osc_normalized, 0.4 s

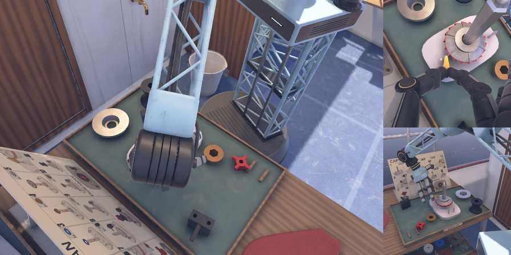R 699 376 109, -14 -50 -86, -98 19 5, 0, tips 0 -11 175, 30 116 164, 0 8 178, -30 117 164. Camera 820 709 699, -34 -51 -79, -88 47 7

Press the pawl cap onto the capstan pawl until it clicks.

[0.000, -0.002, 0.004, 0.000, 0.000, -0.001, 1.00, 0.000, 0.009, -0.002, 0.000, -0.018, 0.014, 0.000, -0.015, -0.011, 0.000, 0.013, -0.011]
